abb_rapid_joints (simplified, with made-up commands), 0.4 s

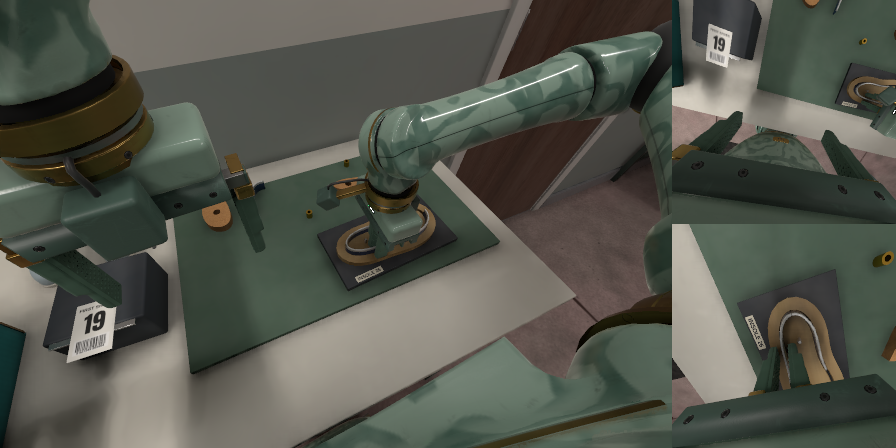R joints 107 55 -110 133 111 -92 19, 368 -216 46, 0 0 -100, 100 -7 0, 13. L joints 132 19 -92 119 153 -100 128, 323 28 242, 0 0 -100, 0 -100 0, 110. Torso joints 286. Camera 155 -33 454, 55 -27 -79, -44 -90 0
T_ROB_R: MoveAbsJ [107.5,55.4,-110.1,132.9,111.4,-91.9,18.7], v10, fine, tool0;
T_ROB_R: g_MoveTo 13.3;
T_ROB_L: MoveAbsJ [132.5,19.1,-91.9,119.0,152.6,-100.2,128.3], v10, fine, tool0;
T_ROB_L: g_MoveTo 110.0;
Set_torso [285.7];

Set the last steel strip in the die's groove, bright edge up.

T_ROB_R: MoveAbsJ [110.5,52.8,-107.9,130.3,117.6,-94.2,14.0], v80, fine, tool0;
T_ROB_L: MoveAbsJ [132.4,19.2,-91.9,119.0,152.6,-100.2,128.2], v10, fine, tool0;
